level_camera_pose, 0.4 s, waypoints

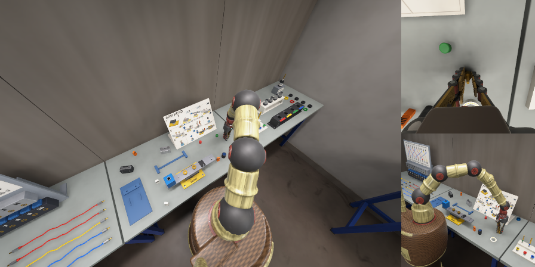R 231 947 708, 0 100 0, 83 0 55, 16. Base. Camera 1823, 0 78 62, 100 0 0
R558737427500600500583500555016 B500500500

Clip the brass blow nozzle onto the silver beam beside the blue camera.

R553722422500600500580500560007
